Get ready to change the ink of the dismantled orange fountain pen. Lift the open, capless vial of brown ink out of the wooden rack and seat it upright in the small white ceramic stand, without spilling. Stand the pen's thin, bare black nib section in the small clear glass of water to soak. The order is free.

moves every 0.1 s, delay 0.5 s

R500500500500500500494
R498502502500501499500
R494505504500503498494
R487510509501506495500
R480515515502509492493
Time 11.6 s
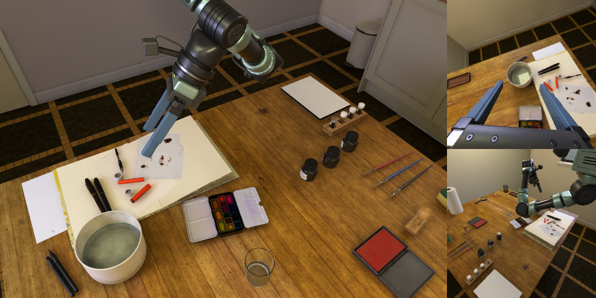C546 R464607363444578473484522596080e525607433

R476518518501512490500e500492492
R474521521501513489494e502488491
R473523523501514488500e496491488
R472523524500514488494e490495486
R473523524499514488500e493489485
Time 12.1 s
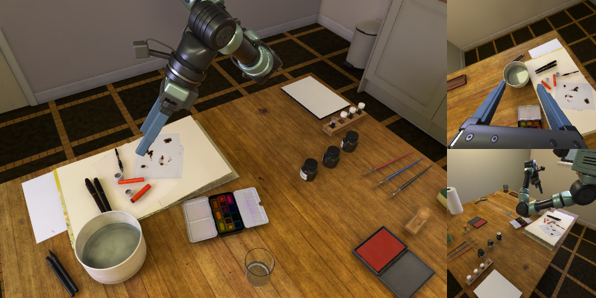C546 R462610365446580476490522597068e524607432

R475523524499514488494e494484483
R477523525499514488500e489489482
R477523526498514488493e483495482
R478523528497513488500e479497482
R480522528496513488494e477497482
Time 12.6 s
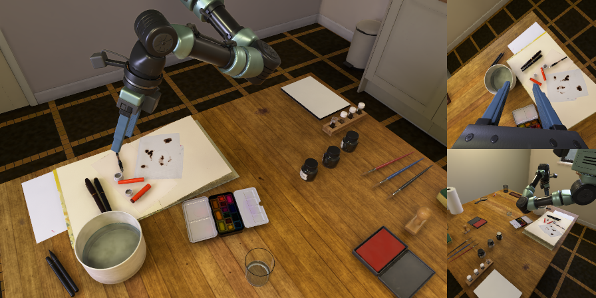C546 R445623378462592490521519596049e522603425

R482522529496514489500e476495482
R483522531496513489494e475485479
R486523533495513489500e471487480
R488523535494513489500e465496483
R490523535493513489500e460502486
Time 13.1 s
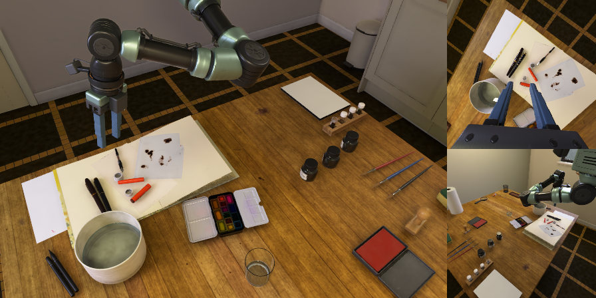C546 R432636393483598493550514586030e514597415

R491524534493513489500e457505489
R492526530493513490500
R493529524492513490500
R495531517492512491500
R498531510492511492500
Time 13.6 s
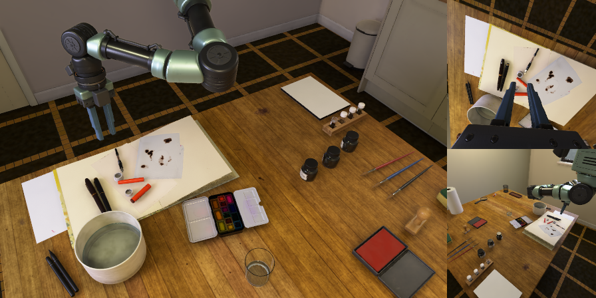C546 R424649411502599485572509569024e498593405

R500525503493509495500e478503502
R500517500496506497500e488501501
R500510499
R500504500500501499500
hold
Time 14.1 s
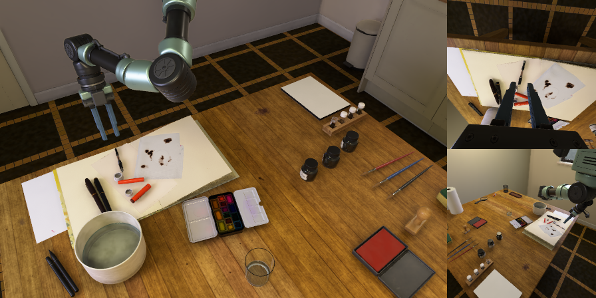C546 R421663423515594470587502550024e474598402

R500500500
hold
hold
R500501500
R500505499
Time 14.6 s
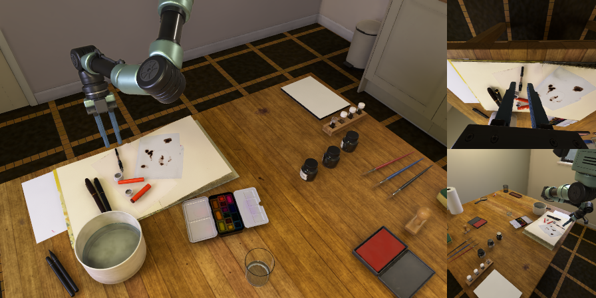C546 R420671424518591461591500541024e467600403

R501510499
R501515498
R501518498
R501515498
R500510498e499500500
R500505499
hold
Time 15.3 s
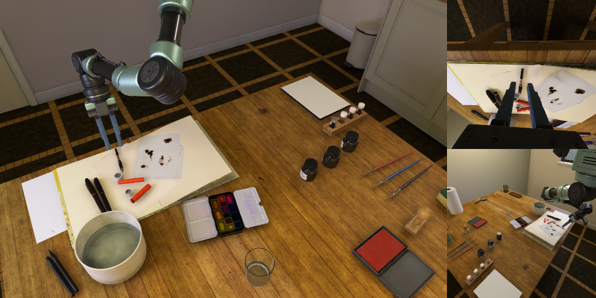C546 R421675424518591462591500541024e468600403

hold
R500500500500500500483
hold
hold
R500500500500500500497
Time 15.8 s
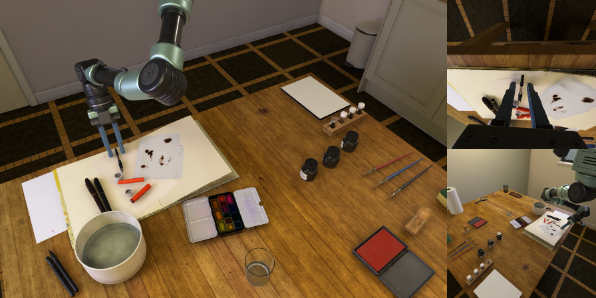C546 R421681423518591462591500541024e468602404

hold
hold
R500495500
R500490500
R500484500
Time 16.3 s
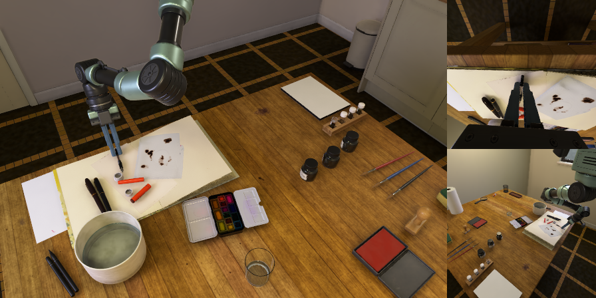C546 R421681423518591462591500541006e468602404

R500479500
R500481500
R500488500e499494497
R500494500
hold
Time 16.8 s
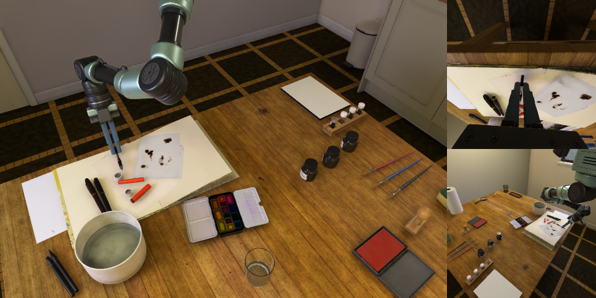C546 R421678423518591462591500541006e468601404

hold
hold
R500496499500502500500
R501490499502505501500
R502482497504510502500
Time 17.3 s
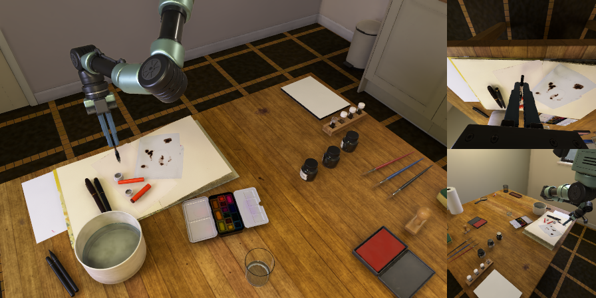C546 R421670423517591462591500541006e469599402

R504476496505514502500
R507475493506517501500e528471492
R509477491507518501500e534469495
R511480489507517501500e539470499
R514483487506517500500
R517486484506518500500
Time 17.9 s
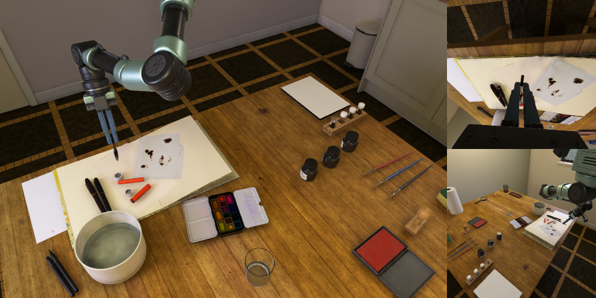C546 R421666422513592463594500533006e472595401

R520490482507518499500
R522493480507517499500
R523496478507517499500
R525497478506518498500
R526497478506519497500e524478517
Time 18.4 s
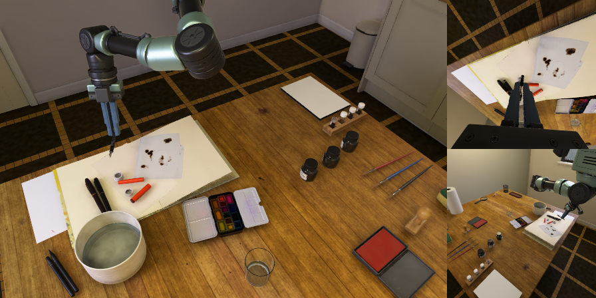C546 R427654417500596472600500501006e492579399

R525497477506518497500
R525497477506518497500
R526497477505518496500
R527497477505518495500
R527497477505518495500
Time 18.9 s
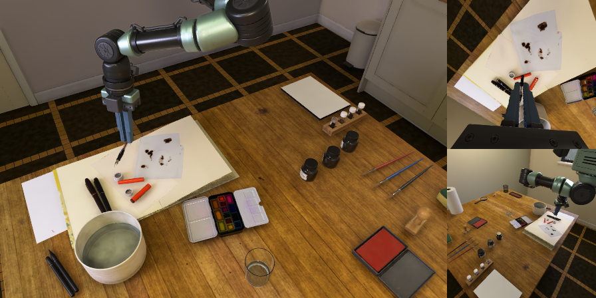C546 R440650406495599486595500468006e515567409

R526497477504518495500
R527497477504518495500
R527497477504518495500e496494498
R527497477504518494500
R527496476503519494500
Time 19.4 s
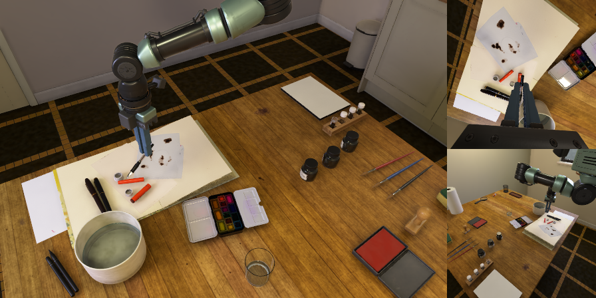C546 R454648393499600499579500438006e523560416

R527496476503519494500
R527497476502518493500
R527497476502518493500
R528496475501518493500e494495496
R527496475501518493500e494493497
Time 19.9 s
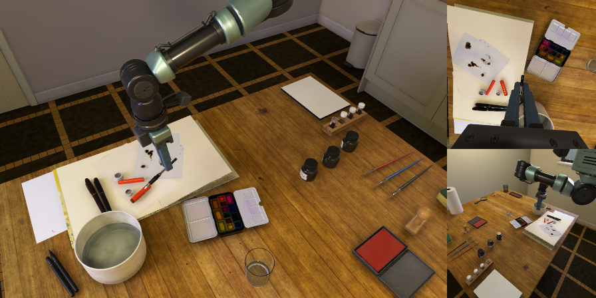C546 R469647381509599506554500416006e522557416

R527496475500517493500
R527496474500517493500
R527496474500518493500
R527497474499518493500
R527497474498518493500e500498500
